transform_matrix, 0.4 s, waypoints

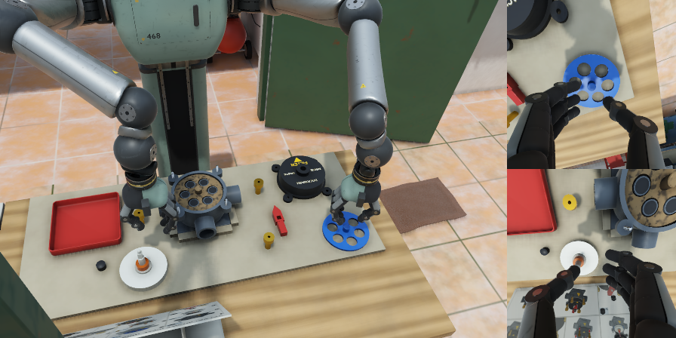R 605 -127 149, 0 0 -100, 0 100 0, 34, tips 0 -26 145, 23 29 147, 0 25 147, -23 30 147. L 645 361 87, 0 1 -100, 46 89 1, 34, tips 0 27 145, 23 -25 147, 0 -25 147, -23 -25 146. Base. Camera 1189 -75 930, -65 20 -73, 25 97 4
right matrix: -1.000 0.002 -0.002 0.605 0.002 1.000 -0.001 -0.127 0.002 -0.001 -1.000 0.149; gripper: 0.034; thumb: 0.000 -0.026 0.145; index: 0.023 0.029 0.147; middle: 0.000 0.025 0.147; ring: -0.023 0.030 0.147
left matrix: -0.890 0.456 -0.003 0.645 0.456 0.890 0.009 0.361 0.007 0.007 -1.000 0.087; gripper: 0.034; thumb: 0.000 0.027 0.145; index: 0.023 -0.025 0.147; middle: 0.000 -0.025 0.147; ring: -0.023 -0.025 0.146
base: 0.000 0.000 0.000

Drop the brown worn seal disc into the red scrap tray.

right matrix: -1.000 0.002 -0.002 0.493 0.002 1.000 -0.008 -0.004 0.002 -0.008 -1.000 0.163; gripper: 0.035; index: 0.023 0.026 0.147; middle: 0.000 0.025 0.146; ring: -0.023 0.026 0.147
left matrix: -0.890 0.456 -0.003 0.645 0.456 0.890 0.009 0.362 0.007 0.006 -1.000 0.087; ring: -0.023 -0.025 0.147
